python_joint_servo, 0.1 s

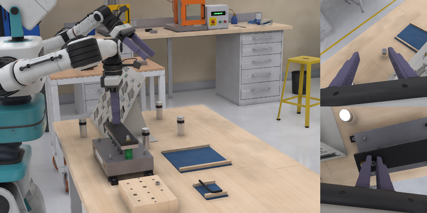R joints 111 35 -102 113 -75 83 -93, 395 -116 145, 1 0 -100, -19 -98 0, 12. L joints 93 61 -65 114 81 -69 -153, 556 192 321, 67 -37 -64, -48 -88 0, 72. Torso joints 376. Base. Camera 307 -1744 636, 14 95 -27, 99 -16 -3
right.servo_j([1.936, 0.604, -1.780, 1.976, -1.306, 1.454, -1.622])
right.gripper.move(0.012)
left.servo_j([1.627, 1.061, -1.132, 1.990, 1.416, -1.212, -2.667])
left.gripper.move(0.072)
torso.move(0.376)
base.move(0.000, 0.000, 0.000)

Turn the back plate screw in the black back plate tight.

right.servo_j([1.966, 0.597, -1.814, 1.974, -1.281, 1.434, -1.247])
right.gripper.move(0.000)
left.servo_j([1.626, 1.063, -1.132, 1.991, 1.417, -1.211, -2.668])
